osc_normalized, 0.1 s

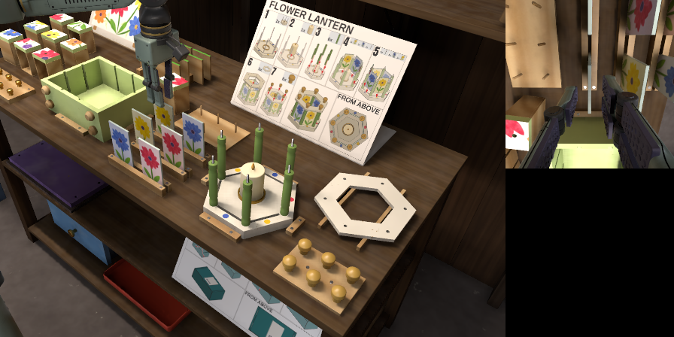R 711 -113 141, 0 0 -100, -92 40 0, 28. Camera -140 -526 701, 75 17 -64, 25 -97 4

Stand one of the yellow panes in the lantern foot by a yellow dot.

[-0.005, -0.001, -0.085, 0.000, 0.000, 0.000, 0.53]
